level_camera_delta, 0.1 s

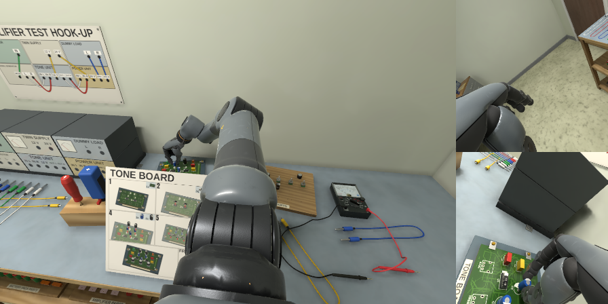R -243 561 714, 0 100 0, -93 0 37, 0, tips 16 34 123, 24 56 125, 6 45 63, -13 42 56. L -531 225 -267, 0 100 0, 99 0 -12, 96, tips 17 13 122, 29 -106 123, 6 -107 125, -18 -107 121. Base. Head -83 35. Camera 608, 0 58 81, 100 0 0

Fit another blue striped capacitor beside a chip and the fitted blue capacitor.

R500504500499500499500t503510497i499489496m500500500r500500500 L500500500 B500500500 E501500
